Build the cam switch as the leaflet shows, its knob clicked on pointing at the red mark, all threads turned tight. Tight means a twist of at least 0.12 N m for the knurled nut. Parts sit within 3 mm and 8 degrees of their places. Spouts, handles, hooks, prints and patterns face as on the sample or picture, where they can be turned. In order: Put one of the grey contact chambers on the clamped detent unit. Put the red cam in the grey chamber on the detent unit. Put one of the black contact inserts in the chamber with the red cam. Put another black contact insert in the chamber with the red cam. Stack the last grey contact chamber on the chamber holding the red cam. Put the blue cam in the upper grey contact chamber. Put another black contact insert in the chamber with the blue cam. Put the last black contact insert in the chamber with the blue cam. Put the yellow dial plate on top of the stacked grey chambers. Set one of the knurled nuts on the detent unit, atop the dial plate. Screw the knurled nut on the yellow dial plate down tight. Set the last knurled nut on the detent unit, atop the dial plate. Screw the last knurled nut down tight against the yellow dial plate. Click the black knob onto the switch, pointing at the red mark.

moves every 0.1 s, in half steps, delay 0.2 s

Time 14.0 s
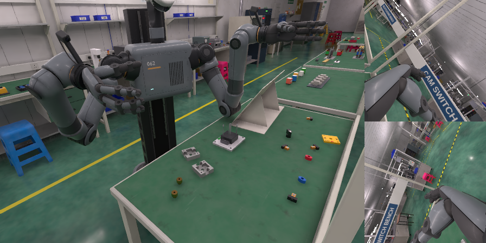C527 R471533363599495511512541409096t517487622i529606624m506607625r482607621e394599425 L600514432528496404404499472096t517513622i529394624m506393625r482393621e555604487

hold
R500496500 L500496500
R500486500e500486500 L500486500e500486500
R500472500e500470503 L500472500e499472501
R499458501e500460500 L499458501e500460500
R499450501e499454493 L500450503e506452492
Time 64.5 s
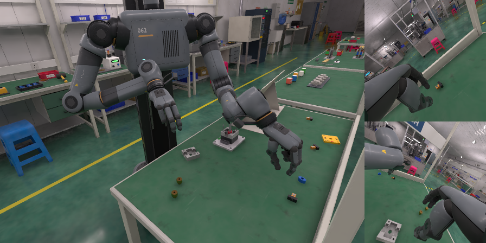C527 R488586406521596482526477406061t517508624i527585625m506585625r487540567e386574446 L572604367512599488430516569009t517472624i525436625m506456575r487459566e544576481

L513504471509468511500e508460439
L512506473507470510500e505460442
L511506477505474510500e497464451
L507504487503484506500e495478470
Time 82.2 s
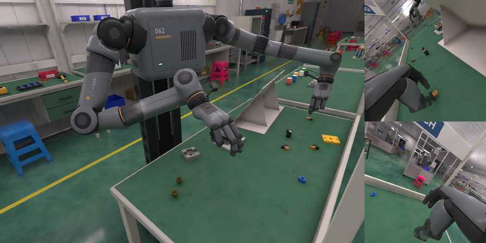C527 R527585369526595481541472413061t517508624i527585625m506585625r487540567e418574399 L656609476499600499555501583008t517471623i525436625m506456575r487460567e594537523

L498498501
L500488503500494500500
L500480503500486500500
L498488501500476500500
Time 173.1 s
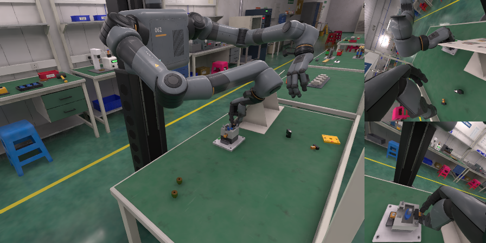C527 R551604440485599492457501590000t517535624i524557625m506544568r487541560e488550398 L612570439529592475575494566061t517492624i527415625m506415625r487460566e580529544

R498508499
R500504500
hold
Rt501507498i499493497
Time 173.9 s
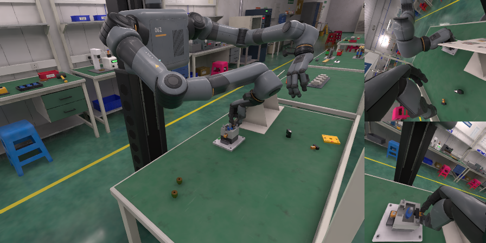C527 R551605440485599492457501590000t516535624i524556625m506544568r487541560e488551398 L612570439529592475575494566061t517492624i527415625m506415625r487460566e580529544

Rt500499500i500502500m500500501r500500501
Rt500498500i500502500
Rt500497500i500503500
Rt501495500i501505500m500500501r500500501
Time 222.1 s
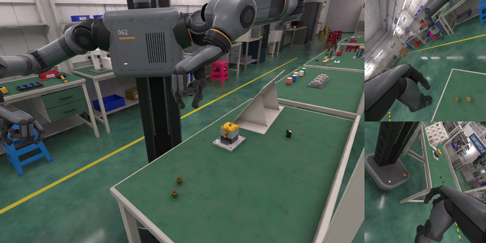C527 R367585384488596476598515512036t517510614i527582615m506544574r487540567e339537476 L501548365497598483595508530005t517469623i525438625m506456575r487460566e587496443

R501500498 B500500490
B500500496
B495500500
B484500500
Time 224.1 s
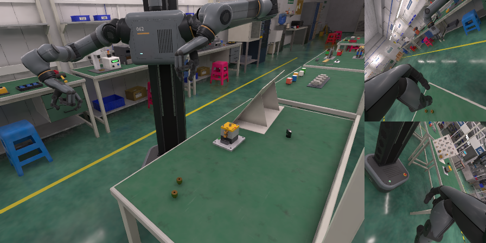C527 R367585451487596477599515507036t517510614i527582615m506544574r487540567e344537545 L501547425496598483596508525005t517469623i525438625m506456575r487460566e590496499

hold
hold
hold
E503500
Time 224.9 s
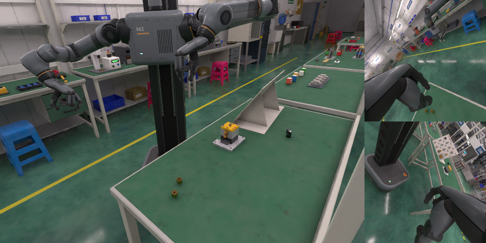C527 R367585451487596477599515507036t517510614i527582615m506544574r487540567e344537544 L501547425496598483596508525005t517469623i525438625m506456575r487460566e590496499

E629500
E647500
E657500
E659500
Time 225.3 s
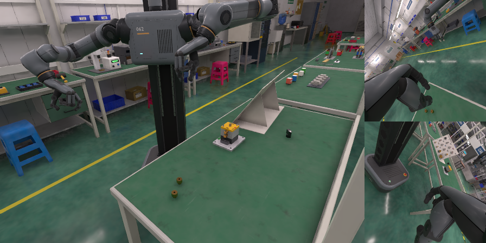C527 R367585451487596477599515507036t517510614i527582615m506544574r487540567e344537544 L501548425496598483596508525005t517469623i525438625m506456575r487460566e590496499

E652500
E636500
E613500
E583500
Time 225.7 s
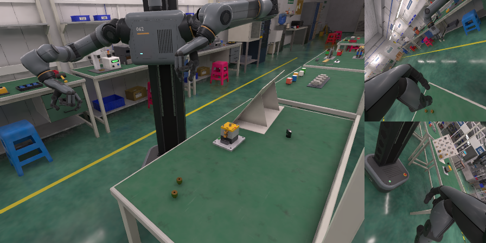C527 R367585451487596477599515507036t517510614i527582615m506544574r487540567e344537544 L501548425496598483596508525005t517469623i525438625m506456575r487460566e590496499

E550500
hold
hold
hold
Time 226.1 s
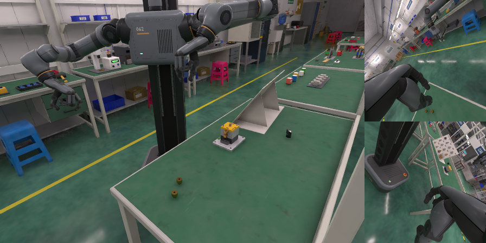C527 R367585451487596477599515507036t517510614i527582615m506544574r487540567e344537544 L501548425496598483596508525005t517469623i525438625m506456575r487460566e590496499

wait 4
Lt500504501i501494501m500500503
Lt499516503i502480503m500497520
Lt500531501i503468501m500476541
Lt500537498i503466498m500452544
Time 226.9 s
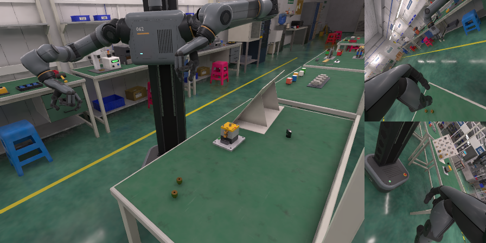C527 R367585451487596477599515507036t517510614i527582615m506544574r487540567e344537544 L501548425496598483596508525006t517470624i525437625m506457575r487460566e590496499

Lt501529496i503474496m500441530
Lm500463510
Lm500478501
hold
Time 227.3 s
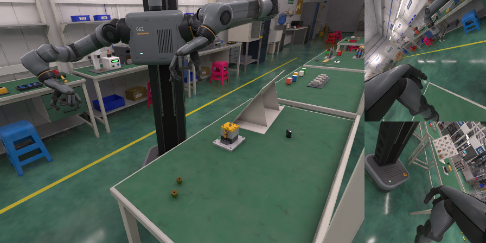C527 R367585451487596477599515507036t517510614i527582615m506544574r487540567e344537544 L501548425496598483596508525071t517502625i528403626m506426620r487460566e590496499

L499502497t500499501i500501501m500502500
L497512486499492502500t500493502i499507501m500511500
L495526472498484503500t500488502i499512501
L491542456494476506500t500487501i499512500m500511500
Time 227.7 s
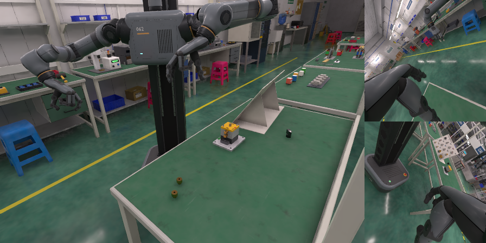C527 R367585451487596477599515507036t517510614i527582615m506544574r487540567e344537544 L501548424496598483596508525096t517512622i529396624m506395625r487460566e590496498

L489552444493470507500i499510499m500511499
L487558441493468507500i499509500m500511500
L487560438493466507500t499495499i499511500m500512500
L486558435496464507500t499491499i499512500m500512500
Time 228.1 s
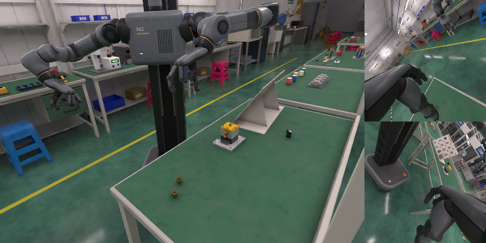C527 R367585451487596477599515507036t517510614i527582615m506544574r487540567e344537544 L499556415495598479590513541071t517498625i527410625m506410625r487460566e590505493

L486558435497464508500t500489500i499511500m500512500
L486560435499466509500t500490500i499511500m500507500
L488560436499466509500t500489500i499505500m500505500
L489560434499466509500t500490500i500504500m500504500
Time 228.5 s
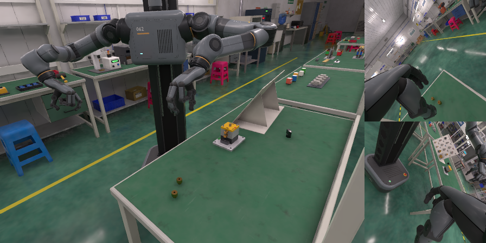C527 R367585451487596477599515507036t517510614i527582615m506544574r487540567e344537544 L496569401496597476576519562049t517490624i526424625m506425625r487460566e585524485

L489560434499466509500t500501500i500502500m500501500
L488560436500466507500t500498499i500504499m500504499r500500499
L486560435503464507500t500497500i500501500m500501500r500500501
L488556436508466503500t500496500i500501500r500501500
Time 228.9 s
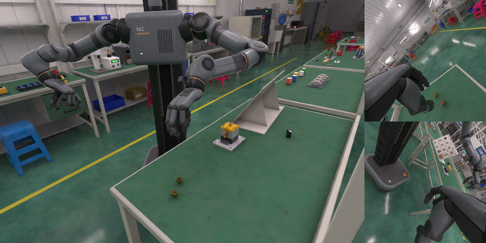C527 R367585451487596477599515507036t517510614i527582615m506544574r487540567e344537544 L493580388495597475559523577033t517480624i526430625m506430625r487460566e575542479

L488550439516470498500t501493499i500502499m500502499r500500498
L489546442520470499500t500497500i500499500m500499500r500500501
L489546444522472500500i500499500m500499500r500500501
L492544448520474499500
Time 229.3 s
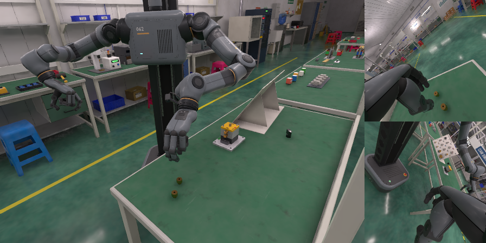C527 R367585451487596477599515507036t517510614i527582615m506544574r487540567e344537544 L491593375498598479537520591030t517478624i525432625m506432625r487460567e560552472

L493540457517476500500
L496538471513484502500
L497536483507492500500
L500522493
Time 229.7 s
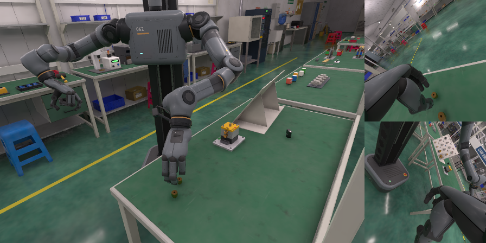C527 R367585451487596477599515507036t517510614i527582615m506544574r487540567e344537544 L488604363500600497515503599027t517475624i525432624m506431624r487460567e545553462

hold
hold
hold
L501516496
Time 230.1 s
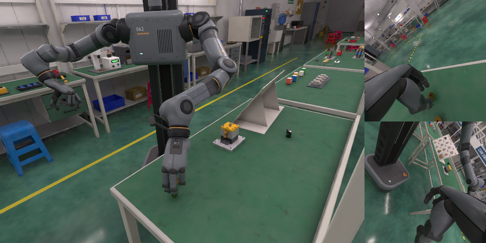C527 R367585451487596477599515507036t517510614i527582615m506544574r487540567e344537544 L488609360500600500512500599027t517475624i525431624m506431624r487460567e540553461

L500530490
L500534493
L499530497
L500522500
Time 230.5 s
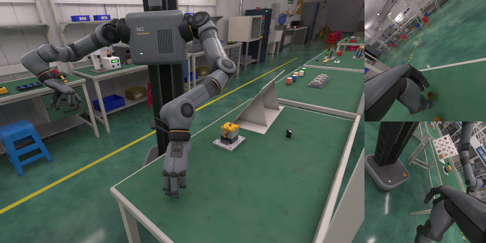C527 R367585451487596477599515507036t517510614i527582615m506544574r487540567e344537544 L488612359500600500512500599027t517475624i525431624m506431624r487460567e538553461

L499512502
L502506501
hold
hold
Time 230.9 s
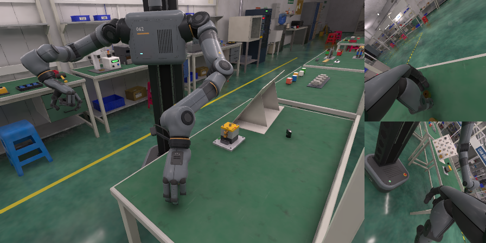C527 R367585451487596477599515507036t517510614i527582615m506544574r487540567e344537544 L488617359500600500512500599027t517475624i525431624m506431624r487460567e536554461

hold
Lt500495500i500504500m500505500
hold
Li500505500
Lt500496500i500505500m500505500
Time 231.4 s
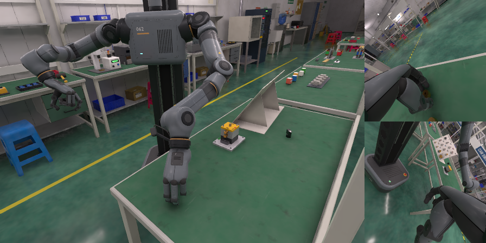C527 R367585451487596477599515507036t517510614i527582615m506544574r487540567e344537544 L488617359500600500512500599024t517473624i525433625m506433624r487460567e536555461

Lt500496500i500505500m500505500
Lt500496500i500505500m500505500
Lt500501500i500503500m500505500
Lt500497499i500501499m500501499
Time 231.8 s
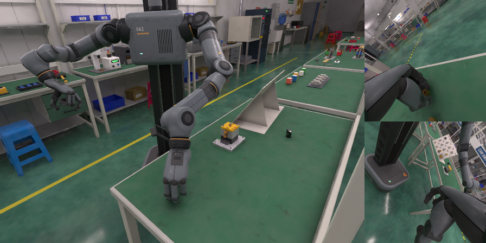C527 R367585451487596477599515507036t517510614i527582615m506544574r487540567e344537544 L488617359500600500512500599014t517469624i525438625m506439625r487460567e536555461

Lt501491497i500503498m500502498r500500498
Lt501485496i500505498m500503498r500500497
Lm500505498
Lr500500497
Lt501490497i499507498r500500497
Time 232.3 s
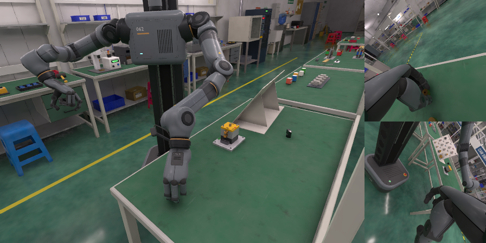C527 R367585451487596477599515507036t517510614i527582615m506544574r487540567e344537544 L488617359500600500512500599011t517468623i525439624m506440624r487460565e536555461

Lr500500497
Lr500500497
L502488504499498502500e514496500
L508470510496498502500r500500497
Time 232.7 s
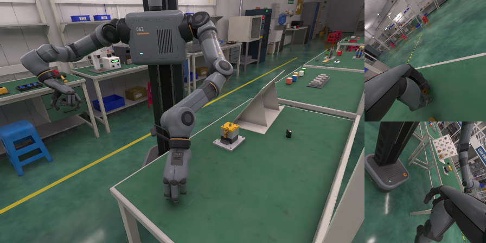C527 R367585451487596477599515507036t517510614i527582615m506544574r487540567e344537544 L488617359500600500512500599011t517467623i525439624m506440624r487460562e536555461

L524464528489494502500
L545468555478490504500
L560476575471488507500t502489497r500499499
L564478580469488506500
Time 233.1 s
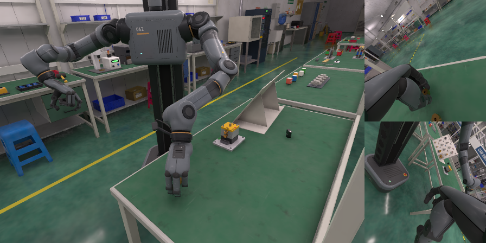C527 R367585451487596477599515507036t517510614i527582615m506544574r487540567e344537544 L490612362499600496509504599011t517467623i525439624m506440624r487460559e543555464

L563478579475486505500
L560480575483486503500r500499499e563506586
L562480573493486500500
L562480573500488500500
